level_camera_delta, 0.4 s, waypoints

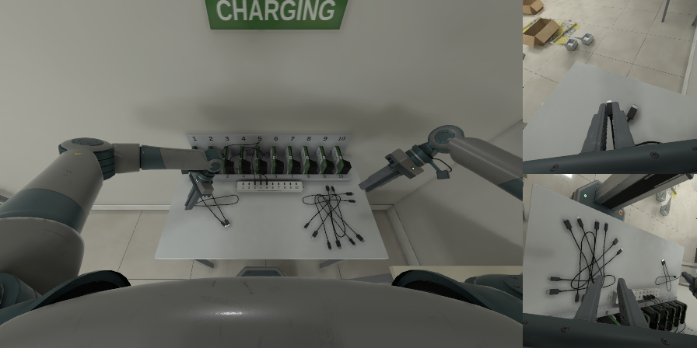R 397 583 330, -55 82 -15, -83 -56 0, 28. L -323 729 320, -52 76 -38, -54 5 84, 11. Base. Head 0 56. Camera 803, 0 83 56, 100 0 0

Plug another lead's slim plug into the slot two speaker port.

R500500500 L586371470503509448491 B500500500
